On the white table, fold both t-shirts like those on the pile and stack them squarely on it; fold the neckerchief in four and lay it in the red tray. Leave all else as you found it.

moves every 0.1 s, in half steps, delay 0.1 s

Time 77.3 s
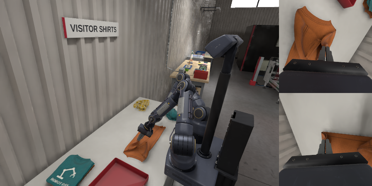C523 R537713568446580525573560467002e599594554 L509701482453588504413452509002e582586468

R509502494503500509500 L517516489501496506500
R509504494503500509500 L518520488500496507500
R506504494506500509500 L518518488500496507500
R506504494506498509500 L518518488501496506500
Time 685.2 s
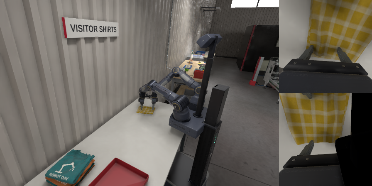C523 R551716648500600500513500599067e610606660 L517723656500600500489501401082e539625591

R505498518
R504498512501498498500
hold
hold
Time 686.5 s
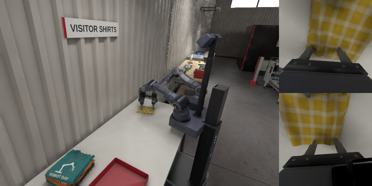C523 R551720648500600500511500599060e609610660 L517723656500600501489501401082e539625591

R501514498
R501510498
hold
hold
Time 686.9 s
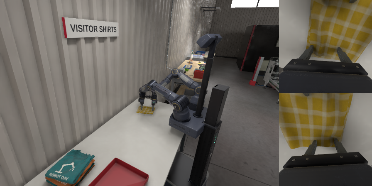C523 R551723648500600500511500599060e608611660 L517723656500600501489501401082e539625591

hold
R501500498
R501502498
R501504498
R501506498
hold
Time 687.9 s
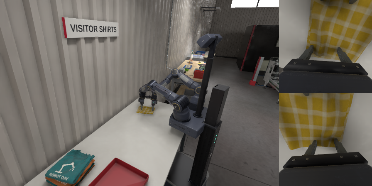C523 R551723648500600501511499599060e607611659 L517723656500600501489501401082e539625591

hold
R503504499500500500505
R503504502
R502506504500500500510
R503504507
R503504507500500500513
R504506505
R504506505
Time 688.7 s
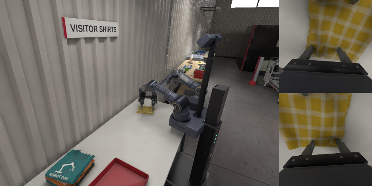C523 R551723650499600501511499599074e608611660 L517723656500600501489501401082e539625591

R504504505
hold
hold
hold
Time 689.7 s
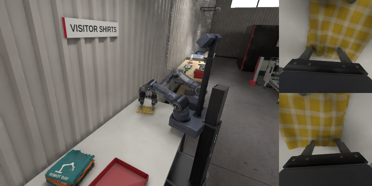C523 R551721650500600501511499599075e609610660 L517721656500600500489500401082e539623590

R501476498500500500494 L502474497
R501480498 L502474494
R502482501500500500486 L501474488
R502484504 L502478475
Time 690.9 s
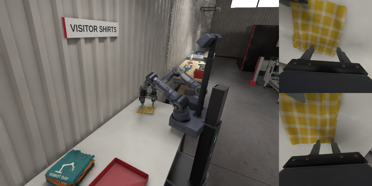C523 R550713655500600500511500599027e612607661 L519710634500600500489500401077e534601575

R483500508500500500493 L521500454
R480500508 L522500457
R480500508 L522500459
R480500508 L522502464
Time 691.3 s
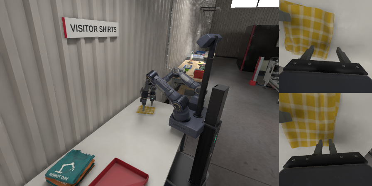C523 R546714657500600500511500599020e610610661 L523711625500600500489500401077e535596571

R483500508500500500494 L518502469500500500493
R487500506 L516504477
R491500503 L511502483
hold
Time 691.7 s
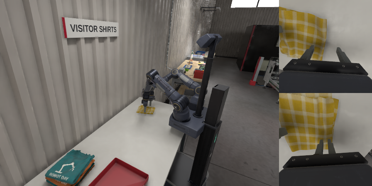C523 R542714658501600500511500599014e608612660 L526711620500600500489500401076e535593569

hold
L503498499
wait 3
L502500501
R501500498 L503504507
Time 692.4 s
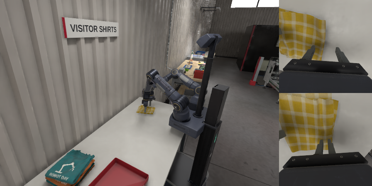C523 R542714658501600500511500599014e608612660 L526711619500600500489500401070e535593569

R501500496 L503506509500502500500
R501500496501500503494 L505508511502504501495
R501500496 L505510511503504499500
R501502496 L506512513503506499500
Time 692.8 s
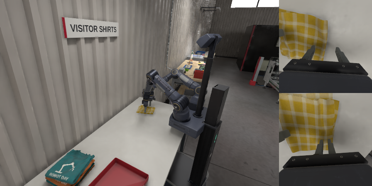C523 R542714658499600500511500599014e608612660 L527713622500600500487500401070e535595571

R499504494 L506514513503506499500
R501506496500500500492 L504514512503504499495
R502506497 L502514508502504501500
R502506497 L502512504502504501500
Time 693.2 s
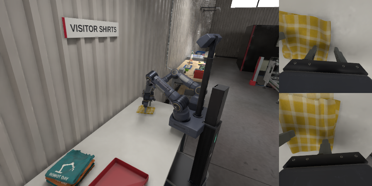C523 R542716657499600500511500599000e607613660 L528717625500600502483502401060e534598573

R501508498 L503512502
R501512498 L503514502
R502516501 L501514503
R502516501 L502514501
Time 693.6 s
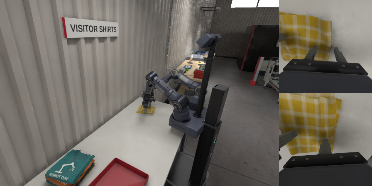C523 R542718657500600500511500599000e606615660 L528720625500600503482503402060e534601574

R502516501 L503512499
R503516499 L503510499500500500495
R503512499 L500506500
R502508501 L501506498
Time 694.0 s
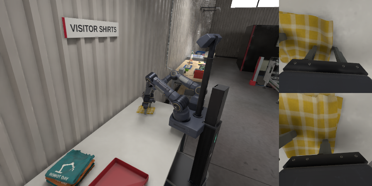C523 R542722657500600500511500599000e605617660 L528722626500600502482502402060e534602575

hold
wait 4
R501500498
hold
R501502498
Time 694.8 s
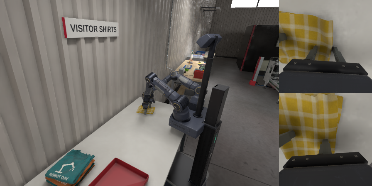C523 R542723657499600500511500599000e605617660 L528723625500600502482502402055e534603575

R503502499
R503504499
hold
hold
R501502498
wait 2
L502498501500502500495
L502498504500502500491
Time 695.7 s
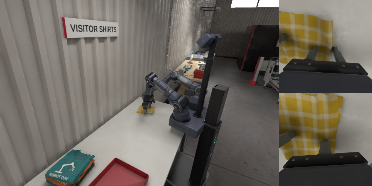C523 R542723657500600500511500599000e605617660 L528723626500600502482502402055e534603575

L502498504
L502498504500500500496
L502498504
L502500504
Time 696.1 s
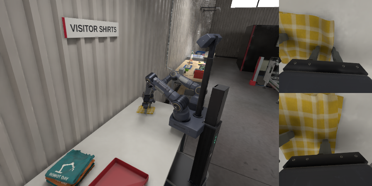C523 R542723657500600500511500599000e605617660 L528723627500600502481502402042e534603576

hold
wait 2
L503496499
L502494501
L502492501
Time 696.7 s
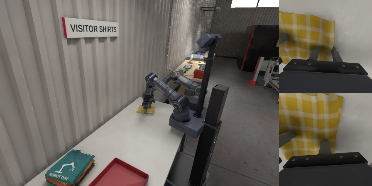C523 R542723657500600500511500599000e605617660 L528723627500600502481502402042e534603576

L502490501
L502488501
L502486504
L502488504
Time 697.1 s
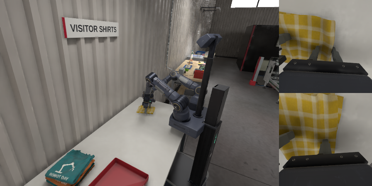C523 R542723657500600500511500599000e605617660 L528721628500600502481502402042e534602575

L502488504
L502490504
L502492504
hold
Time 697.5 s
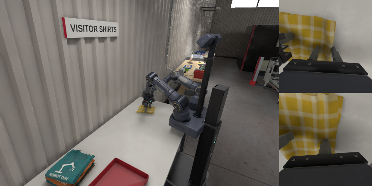C523 R542723657500600500511500599000e605617660 L528719629500600502481502402042e535601575

hold
hold
L503496499500500500496
L503494499501500498491
L503492502
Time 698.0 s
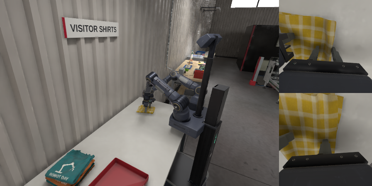C523 R542723657500600500511500599000e605617660 L529718629501600503481503402042e535601575

L501494503500500500486
R503502499 L502494504
L503496502500500500496
L501496503
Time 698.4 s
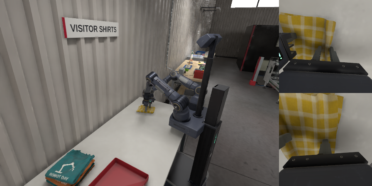C523 R542723657499600500511500599000e605617660 L529717630501600503481503402024e535601575

L501496503
hold
hold
hold
L501496496501500503505
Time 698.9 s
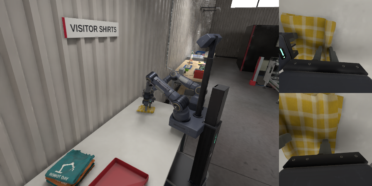C523 R542723657499600500511500599000e605617660 L529717630501600503481503402024e535601575

L500492493501498503514
L500490493
L499492490500500500523
L499496487
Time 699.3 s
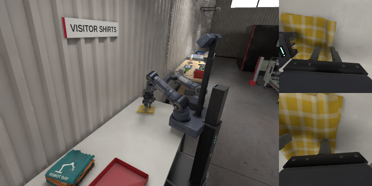C523 R542723657499600500511500599000e605617660 L528715629500600503482503402049e535599574

L499502487500500500507
L501506488
L501510488
hold
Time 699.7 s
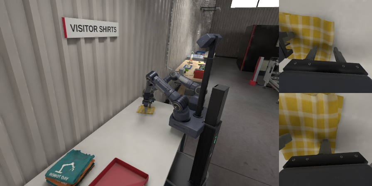C523 R542723657499600500511500599000e605617660 L528716627500600503482503402056e535599573

hold
hold
L501508498
L501516496
L499518494
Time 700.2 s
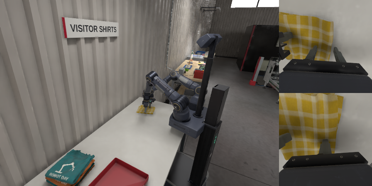C523 R542723657499600500511500599000e605617660 L528718626500600503482503402056e534600574

L501514496
L501514498500502500500
L501512498500502500496
L502508501500500500500
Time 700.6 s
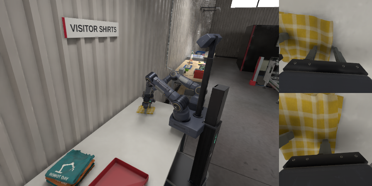C523 R542723657499600500511500599000e605617660 L528722626500600503481503402056e533602575

L502506501
hold
L501500503
L501498503500500500494
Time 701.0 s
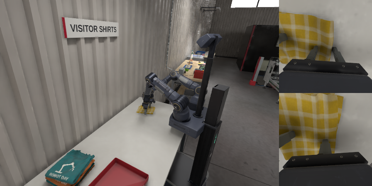C523 R542723657499600500511500599000e605617660 L528723626500600503482503402052e533603575

L502498504
L503498502
L503498502
L503498502
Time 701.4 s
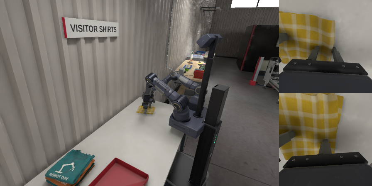C523 R542723657499600500511500599000e605617660 L528723627500600503482503402046e534603576

L502496504
L502494504
L502494504
L502494504506500499500
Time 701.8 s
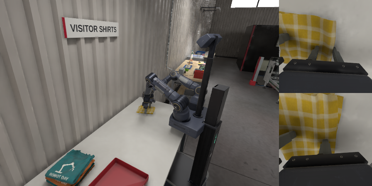C523 R542723657499600500511500599000e605617660 L528722628500600502482503402046e534603576

L503492507508500498500
L501492506510500499500
L503494507511500498505
L502494504511500498500
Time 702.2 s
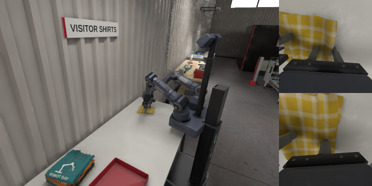C523 R542723657499600500511500599000e605617660 L528721629501600508482508402046e533602574

L502494504513500499500
L502494504514500497500
L502494504515500496509
L502494504517500497500
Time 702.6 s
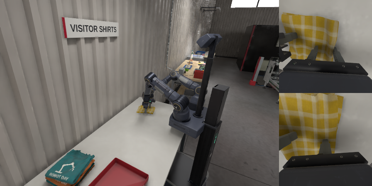C523 R542723657499600500511500599000e605617660 L529720630503598518482518403055e530602569

L502494504516500498500
L503494502516500498500
L502494501517500497504
L502494501517500497500
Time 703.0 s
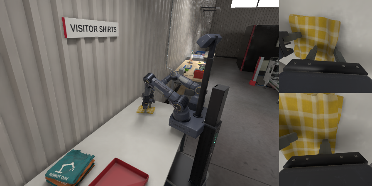C523 R542723657499600500511500599000e605617660 L529719631505596529482529406059e527601564

L502494501514500497500
L503496502508500498500
hold
L503500499
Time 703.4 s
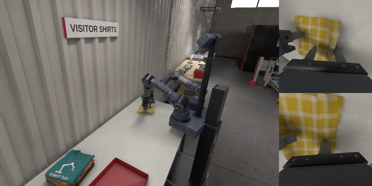C523 R542723657499600500511500599000e605617660 L529718632507593537483537409059e525602561

hold
hold
hold
L502496501506500499500
L502494501510500499500
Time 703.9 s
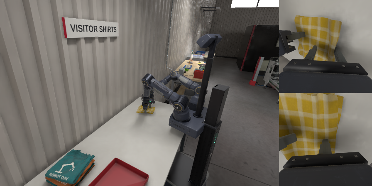C523 R542723657499600500511500599000e605617660 L529718632507592538483539409059e525602561

L502494501511500498500
L502496504511500498500
L502496504511498498500
L502496504510500499500
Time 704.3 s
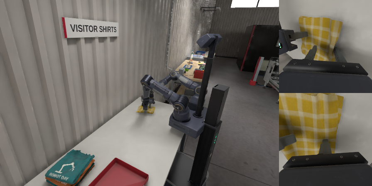C523 R542723657500600500511500599000e605617660 L529718632508589545484546413059e523604557

L502498504507500500500
L504500505
L504498505503500499500
L503498507503500499500
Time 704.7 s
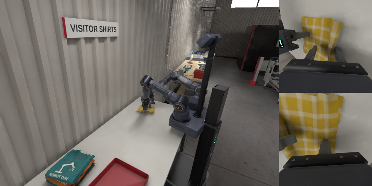C523 R542723657499600500511500599000e605617660 L529717634509587549484549415059e522605556

L504498505503500499500
L503498507503500499495
L503498507503500499500
L503498507
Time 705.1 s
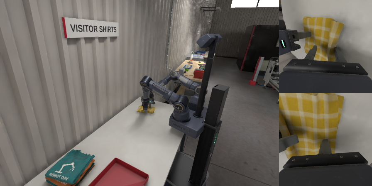C523 R542723657499600500511500599000e605617660 L529717635509586550484551415054e521606556

hold
hold
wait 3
L502500497
L502500494
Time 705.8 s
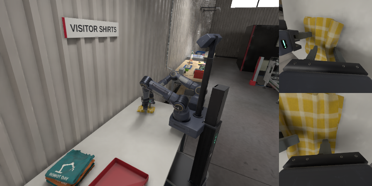C523 R542723657499600500511500599000e605617660 L530717635509586550484551416054e521606556

L501500491
L499500490498500499505
L498500492
L498500492
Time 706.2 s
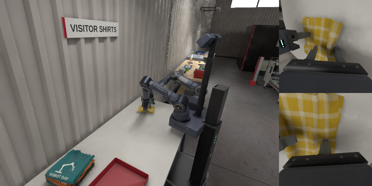C523 R542723657499600500511500599000e605617660 L529718634510586550485551415054e521606555

L501500491
L502500489
L501500488499500502500
L499500490
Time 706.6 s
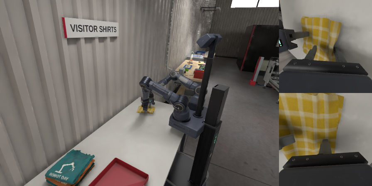C523 R542723657500600500511500599000e605617660 L529718631509586550485550415059e521606554

L502500494
hold
hold
hold
L502494501
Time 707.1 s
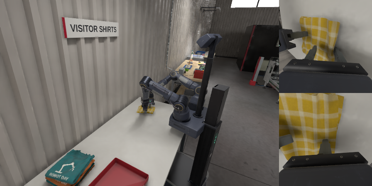C523 R542723657500600500511500599000e605617660 L529718631509586549484550415059e521605554

L502490501503502499500
L502486501
L500488500503500499500
L502488501
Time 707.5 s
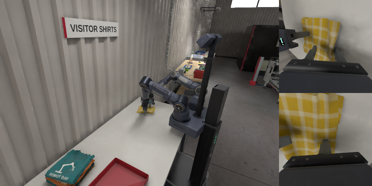C523 R542723657500600500511500599000e605617660 L529716631510586551484552416059e520605551

L503488502
L502486504503500499500
L502488504
L502488504503500499500
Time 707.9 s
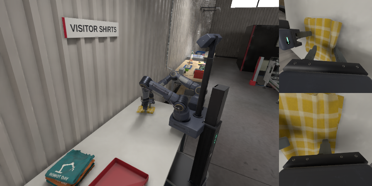C523 R542723657499600500511500599000e605617660 L529714632510585552484553417059e520604550

L504488505503500499500
L502488504
L502490504503500499500
L502492504
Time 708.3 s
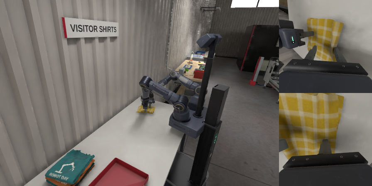C523 R542723657499600500511500599000e605617660 L529711633510584553485554417059e520604549

hold
hold
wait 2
R503496499 L502498497
R503488499 L502498494499500502500
